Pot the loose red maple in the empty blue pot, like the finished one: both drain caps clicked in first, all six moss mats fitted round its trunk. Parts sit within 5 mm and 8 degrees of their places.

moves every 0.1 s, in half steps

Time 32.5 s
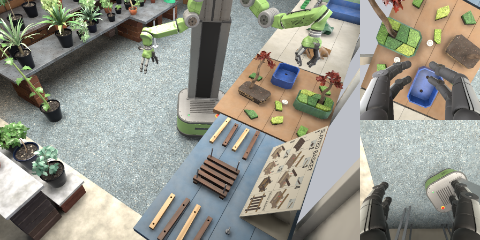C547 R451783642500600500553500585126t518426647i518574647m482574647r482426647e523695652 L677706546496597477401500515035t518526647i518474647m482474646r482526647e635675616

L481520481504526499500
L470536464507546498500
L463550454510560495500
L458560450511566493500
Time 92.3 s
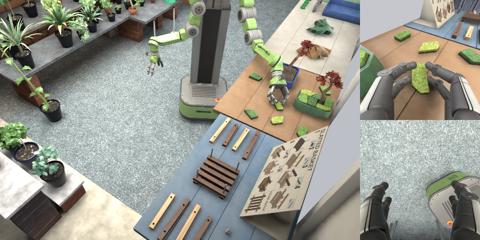C547 R456830697500600500555500584126t518426647i518574647m482574647r482426647e529742705 L648753518500550413400499500013t518517644i518487643m482476646r482523646e629724647

Li500503499r500487496
hold
L499494502
L499480502
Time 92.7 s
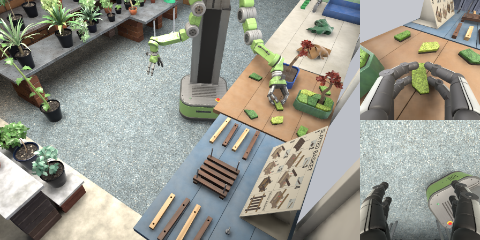C547 R456830697500600500555500584126t518426647i518574647m482574647r482426647e529742705 L648752518500550413400499500009t518516644i518490642m482476646r482523646e629724647

L499466502
L501462503
L501468503
L500478500
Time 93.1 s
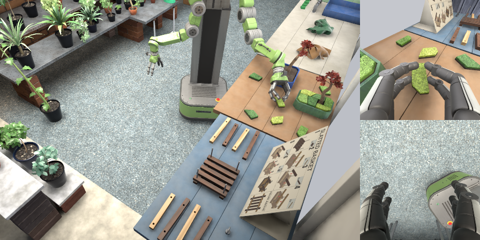C547 R456830697500600500555500584126t518426647i518574647m482574647r482426647e529742705 L648746518500550413400499500009t518516644i518490642m482476646r482523646e629723647

L500492500501500498500
hold
L499498502
L498496506
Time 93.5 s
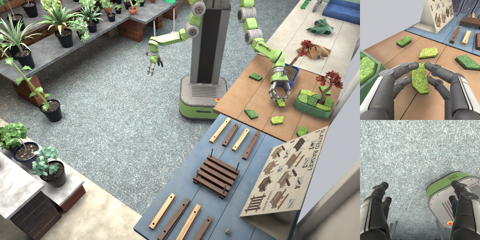C547 R456830697500600500555500584126t518426647i518574647m482574647r482426647e529742705 L648745518500550414400500500009t518516644i518490642m482476646r482523646e629723646

Re500498500 L497492527500506500500e500520519
L495486551500512500500
L492478586500520500500
L488470612500526500500
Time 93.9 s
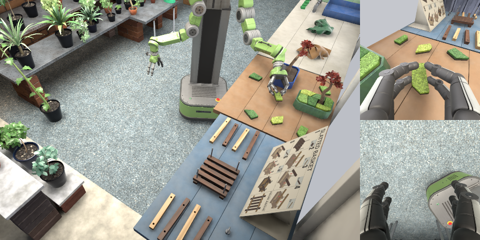C547 R456830697500600500555500584126t518426647i518574647m482574647r482426647e528742705 L647742531492550414400500510009t518516644i518490642m482476646r482523646e629728654

L488466625500528500500
L488462625502530501500
L491454620502530501500
L496444617502530501500
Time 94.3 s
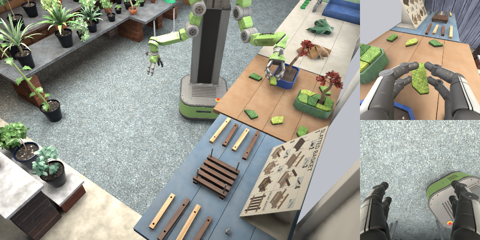C547 R456830697500600500555500584126t518426647i518574647m482574647r482426647e528742705 L644734556475551418404501529009t518516644i518490642m482476646r482523646e629733669

L502436613502528501500
L505430609502526501500e514490528
L510426607502526501500e519486519
L517426605503524499500e525480513
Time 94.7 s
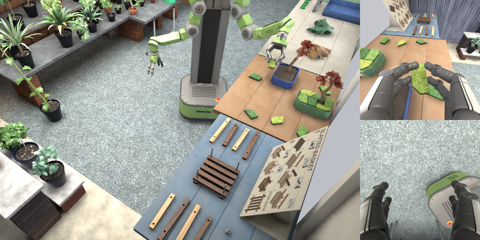C547 R456830697500600500555500584126t518426647i518574647m482574647r482426647e528742705 L646719578461551423411500546009t518516644i518490642m482476646r482523646e631732677

Re502504501 L539438602501522498500e532472513
L565456596500518500500
L592478577501512503500
L610494560
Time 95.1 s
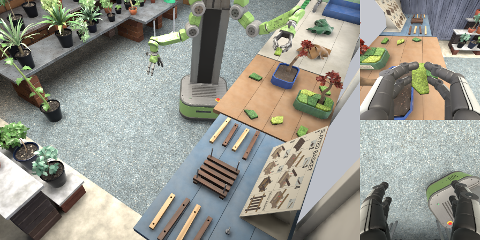C547 R456830697500600500555500584126t518426647i518574647m482574647r482426647e529743705 L660712596454551428416500554009t518516644i518490642m482476646r482523646e639726680

L620508551499504502500
L623512550
L621512549
L619512547
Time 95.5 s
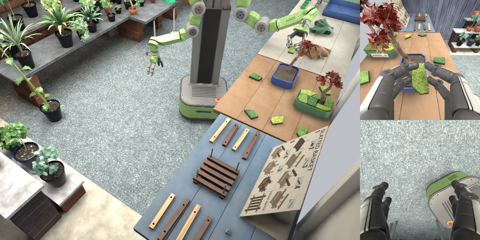C547 R456830697500600500555500584126t518426647i518574647m482574647r482426647e529743705 L685714606452550428417500556009t518516644i518490642m482476646r482523646e652720680

Re500498500 L619520536498500499500e578472501
L606530517
L553544469500502500500
L493554426503506499500
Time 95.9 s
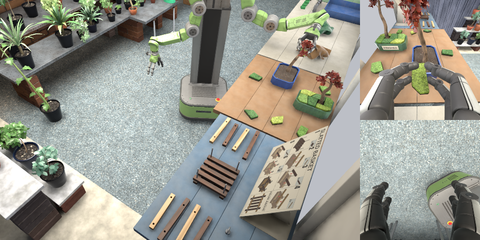C547 R456830697499600500555501584126t518426647i518574647m482574647r482426647e528742705 L701722605450549429418500557009t518516644i518490642m482476646r482523646e665715679

L456556405
L448548411501504496500
L459536433
L474522459
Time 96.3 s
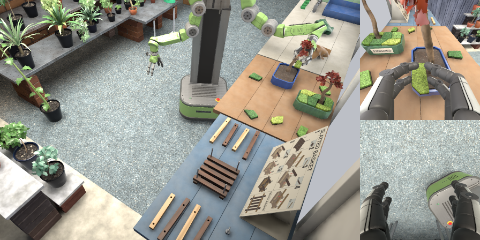C547 R456830696500600500555500584126t518426647i518574647m482574647r482426647e528742705 L693731589448551431420500560009t518516644i518490642m482476646r482523646e662719671

L487510481498500499500
hold
hold
hold
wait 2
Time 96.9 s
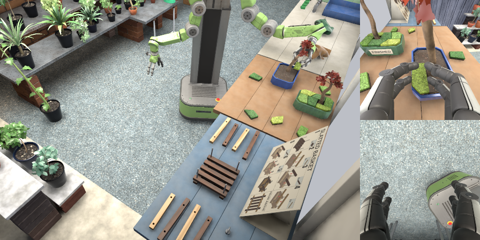C547 R456830697500600500555500584126t518426647i518574647m482574647r482426647e528742705 L692732587448551431420500560009t518516644i518490642m482476646r482523646e661720670

hold
L497496501
hold
hold
L497498503
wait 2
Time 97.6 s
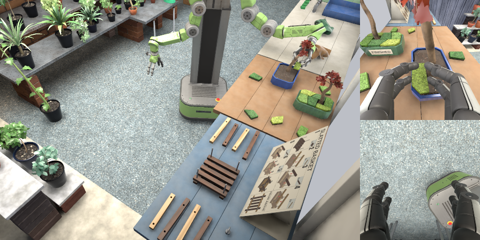C547 R456830697500600500555500584126t518426647i518574647m482574647r482426647e528742705 L692732587448551431420500560009t518516644i518490642m482476646r482523646e661720670

L494506500
L490516499502500501500
L490520499
L496520501
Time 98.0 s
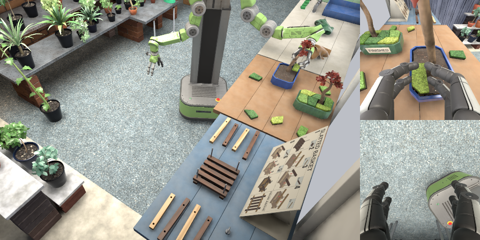C547 R456830697500600500555500584126t518426647i518574647m482574647r482426647e528742705 L690736586448551431420500560009t518516644i518490642m482476646r482523646e660721670

L497520501
L499518502i500499500
Lt500503501i500495502m500509498r500492498
Lt500509502i500486503m500500499r500501499
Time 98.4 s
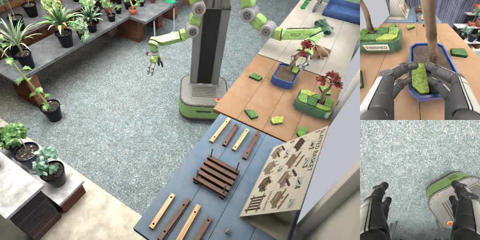C547 R456830697500600500555500584126t518426647i518574647m482574647r482426647e528742705 L691739586448551431420500560014t518517644i518487643m482476646r482523646e659722670

L497498501t500513503i500482504m500495500r500506500
Lt500511502i500485502m500494500r500507500
Lm500494500
Lm500497500
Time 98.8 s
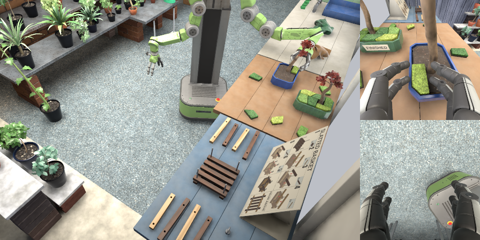C547 R456830697500600500555500584126t518426647i518574647m482574647r482426647e528742705 L690739586448551431420500560043t518530647i518471646m482470646r482530646e659722670

Lm500499500r500501500
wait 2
L502480507498498499500
L502464513t500503500i500497500m500498500r500503500
L491452527500498500500t500509500i500491500m500492500r500508500
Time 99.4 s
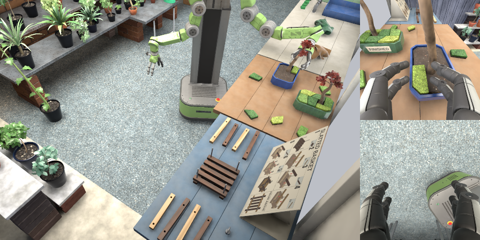C547 R456830697500600500555500584126t518426647i518574647m482574647r482426647e528742705 L691736587449551430419500559045t518531647i518470646m482469646r482531646e659721671

L473450542503498499500t500513500i500487500m500487500r500513500
L444450555503496499500
L413454557503498497500e436526540
L392462539506504496500e433524528
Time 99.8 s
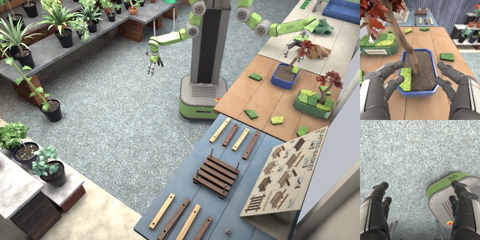C547 R456830697500600500555500584126t518426647i518574647m482574647r482426647e529742705 L681726597452553430418501557069t518543647i518458646m482457646r482543646e651724677

L382472511510510495500
L385486478513518494500
L388498452513524492500
L390502440512526489500
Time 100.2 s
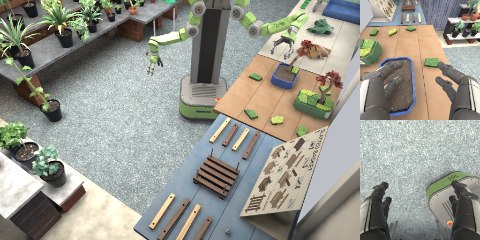C547 R456830697500600500555500584126t518426647i518574647m482574647r482426647e528742705 L660723596449560438423500563070t518543647i518457646m482456646r482543646e641725676

L394502439512526489500
L400500441510524489500
L408500448508522490500
L431500462507516492500e484492461
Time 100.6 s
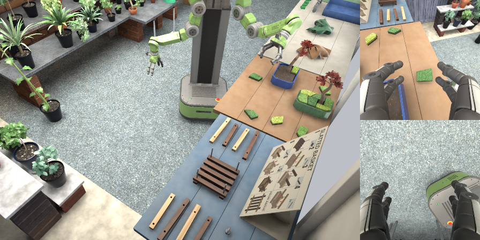C547 R456830697500600500555500584126t518426647i518574647m482574647r482426647e528742705 L636724582444569454437500577070t518543647i518457646m482456646r482543646e636721666

Re502502501 L455500476504510495500e491498472
L480498489
L494498498
hold
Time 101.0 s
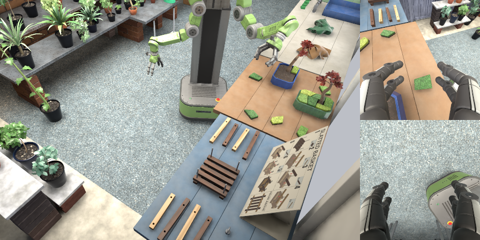C547 R456830697500600500555500584126t518426647i518574647m482574647r482426647e529743705 L630724579444572458440500580070t518543647i518457646m482456646r482543646e635721662

hold
hold
hold
L501500503
hold
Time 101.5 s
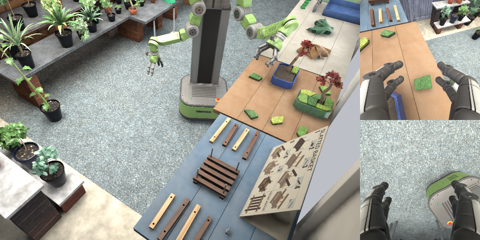C547 R456830697500600500555500584126t518426647i518574647m482574647r482426647e529743705 L630724579444571458440500580070t518543647i518457646m482456646r482543646e635721662

hold
hold
hold
B506498500
B516495500
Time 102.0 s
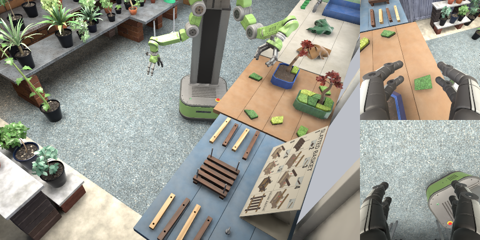C547 R456830696500600500555500584126t518426647i518574647m482574647r482426647e528743704 L630724579444571458440500580070t518543647i518457646m482456646r482543646e635721662

B527491500
B538487500
B547484499
B553482499
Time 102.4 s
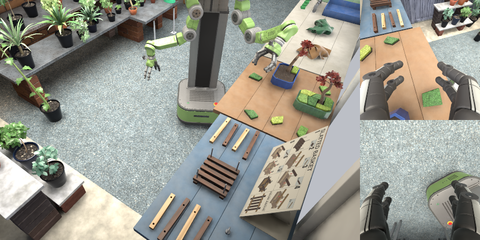C547 R449830679500600500555500584126t518426647i518574647m482574647r482426647e523743690 L623724562444571458440500580070t518543647i518457646m482456646r482543646e629721647

B557480499
B559480500
B558480500
B555482500
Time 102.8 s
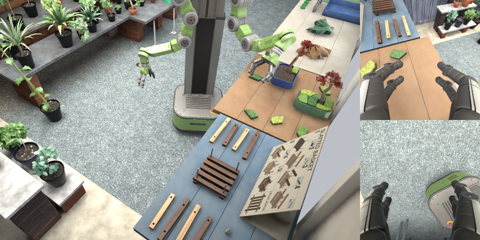C547 R439830655500600500555500583126t518426647i518574647m482574647r482426647e513743666 L613724537444572458440500580070t518543647i518457646m482456646r482543646e619721624

B550483499
B543486499
B533488500
B522492500
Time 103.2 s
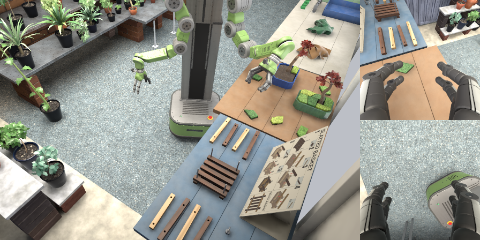C547 R433830639500600500555500583126t518426647i518574647m482574647r482426647e506743648 L606725520444572458440500580070t518543647i518457646m482456646r482543646e612721606

B511496500
hold
hold
hold
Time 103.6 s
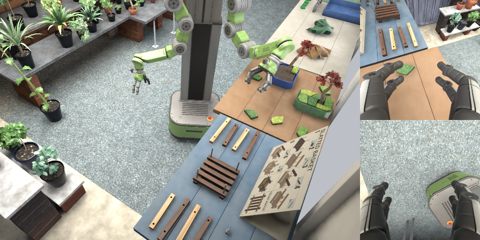C547 R433830638500600500555501583126t518426647i518574647m482574647r482426647e505742646 L606724520444571458440500580070t518543647i518457646m482456646r482543646e611721603

hold
hold
hold
hold
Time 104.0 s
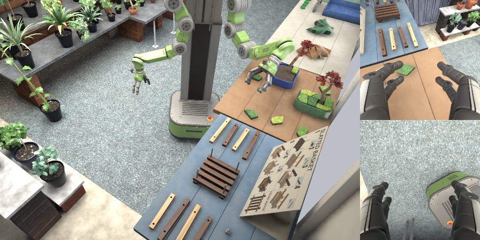C547 R432830637500600500555500583126t518426647i518574647m482574647r482426647e505743646 L606724519444571458440500580070t518543647i518457646m482456646r482543646e611721603

hold
L498508489500508500500
L494522468500518500500
L488542441501530498500
